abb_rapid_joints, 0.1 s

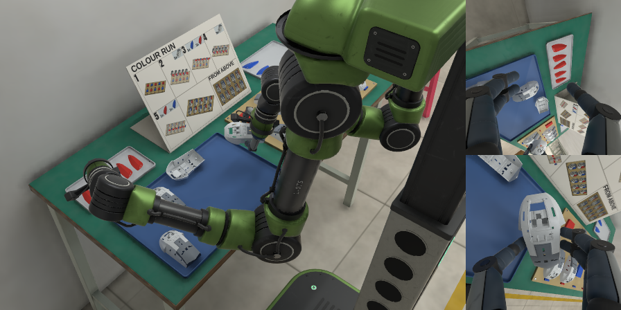R joints -35 -8 124 7 -103 79, 424 -56 137, 56 -26 -79, 50 -65 57, 49, tips 0 -33 145, 12 33 146, -12 32 147. L joints 38 0 113 59 -73 129, 530 372 182, 43 -25 -87, 83 -27 49, 75, tips 0 47 145, 12 -46 147, -12 -46 146. Torso joints 680. Base. Camera -189 753 1050, 45 -55 -70, -77 -64 0
T_ROB_R: MoveAbsJ [-34.7,-8.3,124.1,7.3,-103.3,79.3], vmax, fine, tool0;
T_ROB_R: g_MoveTo 48.9;
T_ROB_R: Set_thumb [0.0,-33.4,145.0];
T_ROB_R: Set_index [11.5,32.7,146.4];
T_ROB_R: Set_middle [-11.5,32.5,146.7];
T_ROB_L: MoveAbsJ [37.6,0.3,112.8,58.6,-73.2,128.8], vmax, fine, tool0;
T_ROB_L: g_MoveTo 75.4;
T_ROB_L: Set_thumb [0.0,46.8,145.5];
T_ROB_L: Set_index [11.5,-45.7,146.8];
T_ROB_L: Set_middle [-11.5,-45.6,146.5];
Set_torso [679.8];
Set_base [0.0,0.0,0.0];

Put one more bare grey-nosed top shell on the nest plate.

T_ROB_R: MoveAbsJ [-23.7,-17.2,131.5,-4.1,-100.3,41.7], vmax, fine, tool0;
T_ROB_R: g_MoveTo 33.5;
T_ROB_R: Set_thumb [0.0,-20.0,142.9];
T_ROB_R: Set_index [11.5,21.1,143.7];
T_ROB_R: Set_middle [-11.5,21.2,144.3];
T_ROB_L: MoveAbsJ [37.5,0.3,112.9,58.5,-73.1,128.8], vmax, fine, tool0;
T_ROB_L: g_MoveTo 76.0;
T_ROB_L: Set_thumb [0.0,47.0,145.5];
T_ROB_L: Set_index [11.5,-46.4,146.6];
T_ROB_L: Set_middle [-11.5,-45.9,146.5];
Set_base [0.0,0.1,0.0];
